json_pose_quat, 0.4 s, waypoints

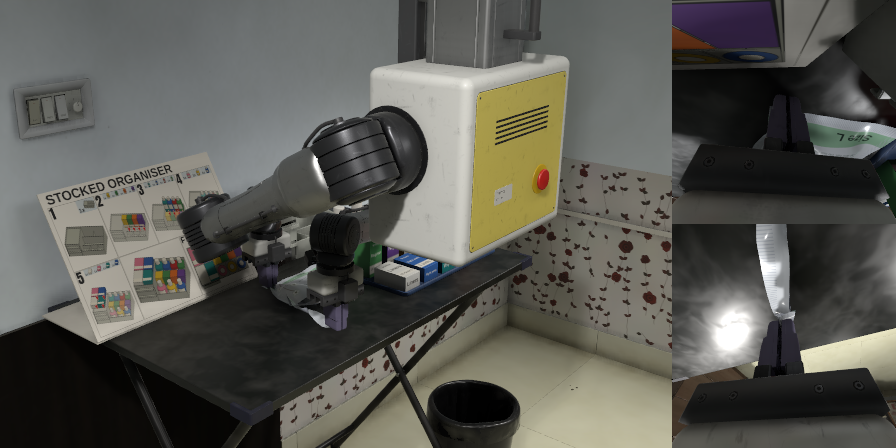R 248 42 790, 0 0 -100, -18 -98 0, 2. L 533 -58 763, 0 0 -100, -19 -98 0, 2. Base. Camera -679 1087 1467, 63 -71 -33, -75 -66 -1
{"right": {"position": [0.248, 0.042, 0.790], "rotation": [0.002, -0.996, 0.093, 0.001], "gripper": 0.002}, "left": {"position": [0.533, -0.058, 0.763], "rotation": [0.000, -0.996, 0.094, 0.002], "gripper": 0.002}, "base": [0.000, 0.000, 0.000]}

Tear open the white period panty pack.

{"right": {"position": [0.241, 0.051, 0.791], "rotation": [0.000, -0.996, 0.087, -0.001], "gripper": 0.003}, "left": {"position": [0.532, -0.056, 0.758], "rotation": [0.000, -0.996, 0.089, 0.001], "gripper": 0.003}}
